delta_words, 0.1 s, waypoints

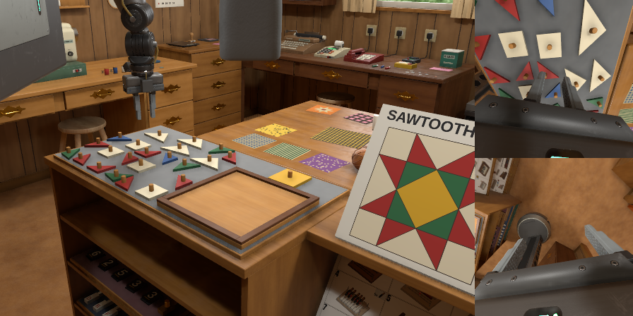R 3 16 223, 0 100 0, 3 0 -100, 110. L -276 390 1327, 0 100 0, 89 0 46, 32. Base. Camera 1318, 0 37 93, 100 0 0

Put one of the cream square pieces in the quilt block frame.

R right 1 down 1 near 1 L left 34 down 44 away 19 cw 9 B500500499
